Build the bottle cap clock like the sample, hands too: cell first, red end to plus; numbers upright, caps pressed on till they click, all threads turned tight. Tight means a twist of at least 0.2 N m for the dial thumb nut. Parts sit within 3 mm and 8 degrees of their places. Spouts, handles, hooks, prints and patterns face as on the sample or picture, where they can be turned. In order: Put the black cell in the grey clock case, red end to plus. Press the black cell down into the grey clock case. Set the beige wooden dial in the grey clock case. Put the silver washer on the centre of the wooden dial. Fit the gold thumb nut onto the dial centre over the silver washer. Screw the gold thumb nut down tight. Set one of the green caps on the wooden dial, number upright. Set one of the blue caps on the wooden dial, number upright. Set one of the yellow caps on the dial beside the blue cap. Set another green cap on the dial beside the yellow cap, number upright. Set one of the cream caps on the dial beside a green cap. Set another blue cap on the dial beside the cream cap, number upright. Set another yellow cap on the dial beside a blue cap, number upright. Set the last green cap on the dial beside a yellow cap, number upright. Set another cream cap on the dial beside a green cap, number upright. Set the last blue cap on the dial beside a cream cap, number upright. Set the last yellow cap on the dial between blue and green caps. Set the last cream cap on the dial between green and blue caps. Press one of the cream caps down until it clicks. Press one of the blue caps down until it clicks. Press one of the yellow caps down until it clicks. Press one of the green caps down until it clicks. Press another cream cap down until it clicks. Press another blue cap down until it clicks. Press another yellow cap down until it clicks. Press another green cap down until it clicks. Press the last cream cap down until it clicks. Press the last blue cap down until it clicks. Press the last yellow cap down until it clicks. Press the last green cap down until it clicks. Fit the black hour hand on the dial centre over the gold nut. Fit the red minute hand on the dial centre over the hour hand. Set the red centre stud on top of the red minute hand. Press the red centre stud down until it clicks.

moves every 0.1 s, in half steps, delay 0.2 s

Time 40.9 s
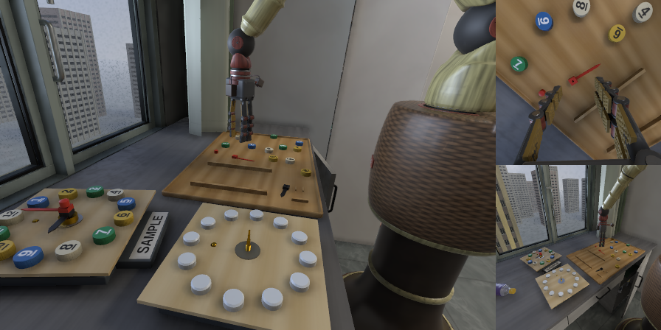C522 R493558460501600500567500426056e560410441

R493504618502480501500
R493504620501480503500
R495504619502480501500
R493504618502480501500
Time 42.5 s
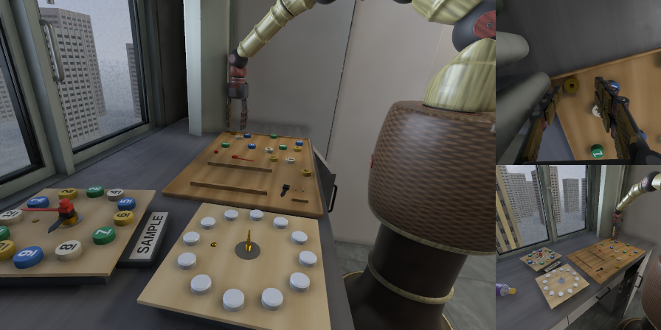C522 R488569534500600499592500461056e558441481

hold
R500496496
hold
R501496496
hold
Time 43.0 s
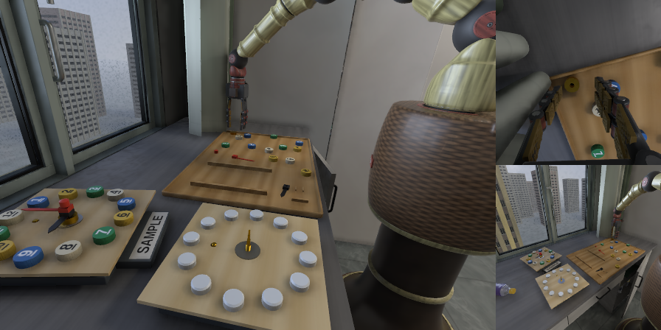C522 R488569534500600500592500461056e558441481

hold
R501512498
R501526498
R501536498
R498528499
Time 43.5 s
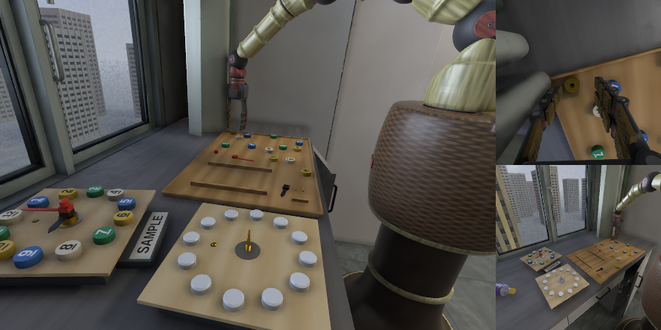C522 R488571534500600500592500461056e558441481

R501516498
hold
hold
R503496497502500501460
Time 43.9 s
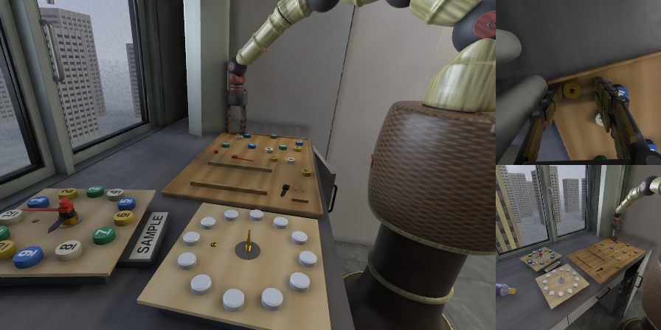C522 R487576534500600500592500461056e557446482

R501496498502500501460
R501496498500500500460
hold
R503496499500500500460
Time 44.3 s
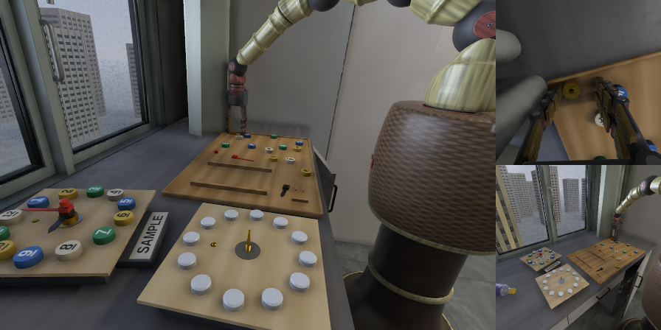C522 R487576534500600500592500461056e557446481

R503496497500500500460
R503496497500500500460
hold
hold
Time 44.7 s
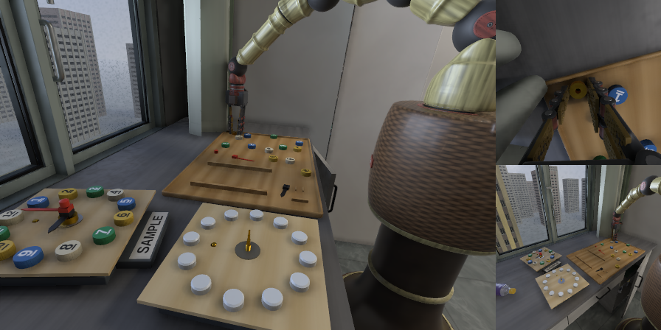C522 R487576534500600500592500461029e557446481

hold
hold
hold
hold
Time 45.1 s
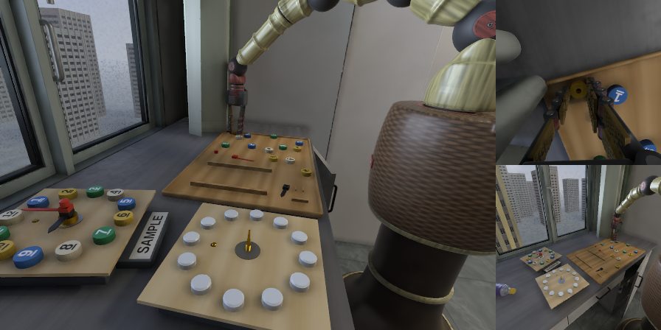C522 R487576534500600500592500461028e557446482

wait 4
R503494499
hold
hold
hold
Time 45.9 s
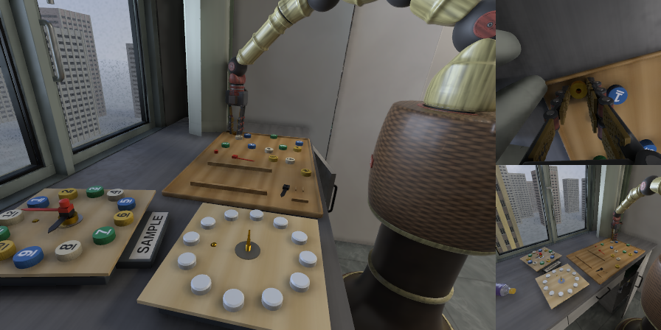C522 R487576534500600500592500461027e557446482

R501480496
R502464490
R503448467500496500500
R506444438500492500500
R507452408500486500500
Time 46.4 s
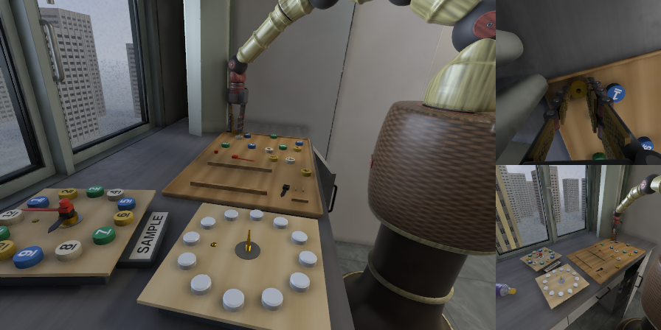C522 R487573534500600500592500461027e558443481

R510464390501482498500
R512482380499478497500
R507484380498478499500
R509488381498478499500
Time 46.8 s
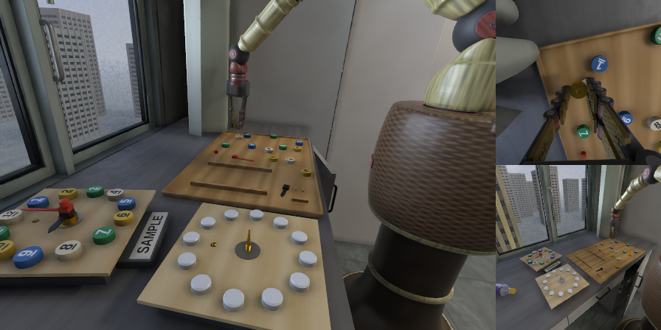C522 R489564517499600501595501470027e559429471

R510486379498478499500
R512486380498478499500
R509486381498478499500
R511488382498478499500
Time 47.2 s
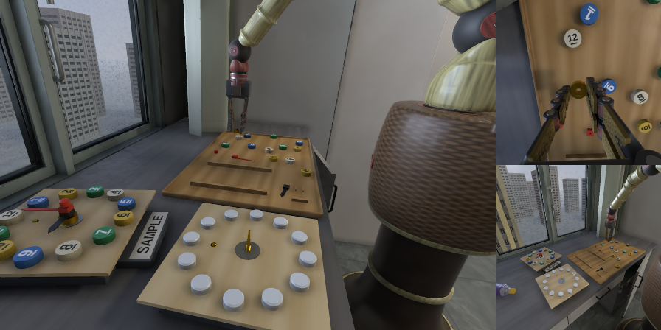C522 R490562492500600501599500485027e559419458

R511488382498478499500
R511486382498478499500
R510486383497478501500
R510486383497478501500
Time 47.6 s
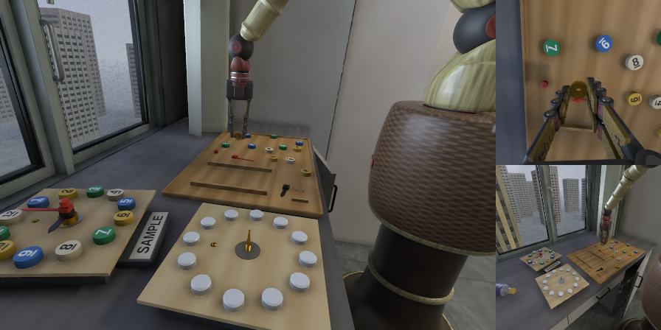C522 R492560467500600501600500501027e560412445

R510488383498480499500
R509486383498480499500
R509486383498478499500
R511486382498478499500
